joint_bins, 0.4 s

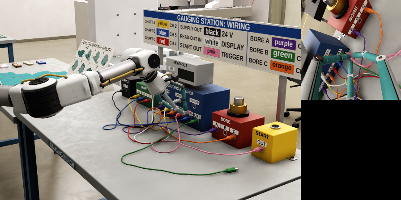R joints 118 64 -94 81 -93 57 10, 806 -383 960, 68 9 -72, -72 -10 -69, 7, tips 0 -7 196, 10 4 199, -11 4 199. Torso joints 186. Base. Camera 98 -1719 1447, 38 88 -28, 92 -40 -1

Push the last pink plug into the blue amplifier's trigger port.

127 114 125 129 115 118 150 0 128 128 128 128 128 128 128 128 128 127 128 128 128
